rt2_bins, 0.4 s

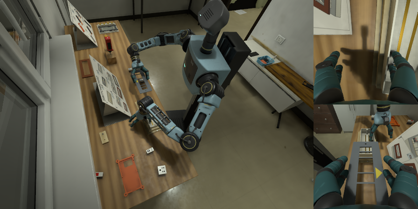R 405 -91 146, -22 79 -57, 96 26 0, 80, tips 19 -48 131, 19 48 131, -19 50 131, -19 -50 131. L 431 189 37, 14 -5 -99, -96 -26 -12, 112, tips 19 66 131, 19 -66 131, -19 -66 131, -19 66 131. Base. Camera 462 680 933, -15 -56 -81, -99 13 9

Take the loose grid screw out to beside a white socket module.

0 128 128 128 128 128 128 72 128 128 128 128 128 128 128 128 128 128 128 128 129 125 128 128 127 137 0 128 128 128 128 128 128 128 128 128 128 127 129 128 128 128
